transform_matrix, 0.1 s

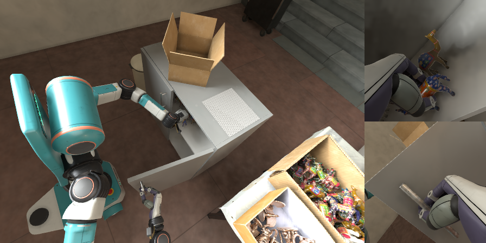R 273 -259 236, -37 92 -15, 93 38 0, 0, tips 16 45 120, 21 53 120, 5 47 122, -12 52 119, -27 63 107. L 711 47 49, 18 21 -96, -97 -12 -20, 19, tips 16 -27 122, 21 -60 122, 4 -61 122, -12 -61 119, -28 -60 108. Camera 303 -391 1059, 34 36 -87, 84 -53 11
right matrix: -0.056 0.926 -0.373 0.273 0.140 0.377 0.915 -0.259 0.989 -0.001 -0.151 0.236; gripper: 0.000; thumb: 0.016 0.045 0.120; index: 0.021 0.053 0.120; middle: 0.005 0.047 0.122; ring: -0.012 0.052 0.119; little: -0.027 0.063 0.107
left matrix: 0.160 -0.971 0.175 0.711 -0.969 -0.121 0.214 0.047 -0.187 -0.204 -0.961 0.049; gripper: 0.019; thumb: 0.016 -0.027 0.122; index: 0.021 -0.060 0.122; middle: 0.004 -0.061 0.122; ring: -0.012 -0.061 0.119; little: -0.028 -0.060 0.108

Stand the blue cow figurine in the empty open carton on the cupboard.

right matrix: -0.055 0.926 -0.373 0.274 0.142 0.377 0.915 -0.259 0.988 -0.003 -0.152 0.236; thumb: 0.022 0.080 0.095; index: 0.020 0.033 0.111; middle: 0.005 0.037 0.116; ring: -0.012 0.049 0.117
left matrix: 0.160 -0.971 0.175 0.711 -0.969 -0.121 0.214 0.047 -0.187 -0.204 -0.961 0.048; gripper: 0.003; thumb: 0.018 -0.052 0.113; index: 0.021 -0.048 0.118; middle: 0.004 -0.055 0.120; ring: -0.012 -0.057 0.119; little: -0.028 -0.059 0.108
